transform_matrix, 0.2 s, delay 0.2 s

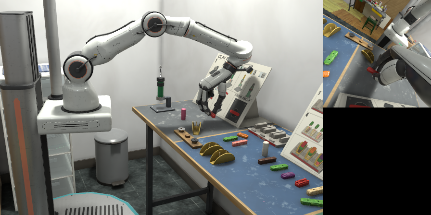R 634 -38 68, 0 -1 -100, -100 -7 0, 10, tips 21 52 176, 34 83 177, 9 84 177, -14 60 80, -31 59 72. Base. Camera 179 -1395 549, 16 94 -32, 99 -16 1
matrix: 0.067 -0.998 -0.005 0.634 -0.998 -0.067 -0.006 -0.038 0.005 0.005 -1.000 0.068; gripper: 0.010; thumb: 0.021 0.052 0.176; index: 0.034 0.083 0.177; middle: 0.009 0.084 0.177; ring: -0.014 0.060 0.080; little: -0.031 0.059 0.072
base: 0.000 0.000 0.000

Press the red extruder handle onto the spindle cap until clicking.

matrix: 0.091 -0.996 -0.018 0.612 -0.996 -0.091 -0.009 -0.002 0.008 0.018 -1.000 0.124; gripper: 0.000; thumb: 0.025 0.086 0.162; index: 0.031 0.066 0.171; middle: 0.008 0.068 0.170; ring: -0.015 0.062 0.079; little: -0.030 0.059 0.073
